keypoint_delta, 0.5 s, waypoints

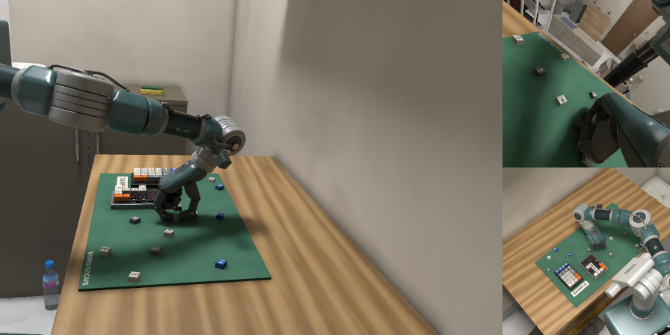R -133 452 938, 0 100 -1, -98 0 -21, 4, tips 17 33 107, 18 60 109, 6 43 74, -10 41 66, -21 39 60. Base. Camera 463, 3 32 95, 100 -9 0

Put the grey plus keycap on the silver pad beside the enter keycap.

R499489501494500499503500501t501503498i501496497m500500495r500500495l500500497 B500500500
